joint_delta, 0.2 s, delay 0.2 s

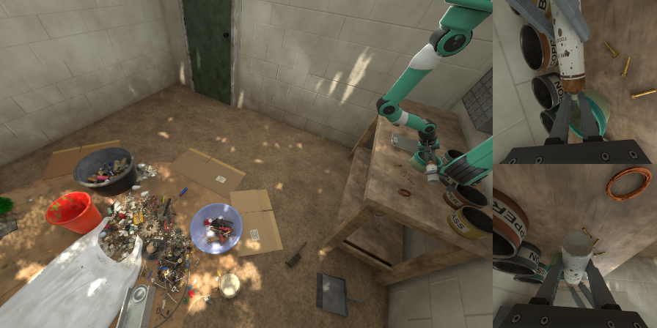R joints -9 -28 104 31 -49 -54, 205 -70 993, 41 46 -79, -75 66 0, 41. L joints -31 -16 98 7 -44 75, 275 13 1002, 49 -39 -78, -56 54 -63, 15. Torso joints 560. Base. Camera -983 -438 1716, 21 64 -74, 97 -24 7

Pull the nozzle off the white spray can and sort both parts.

R501501501500496500490 L522502501519496470486 B500500500
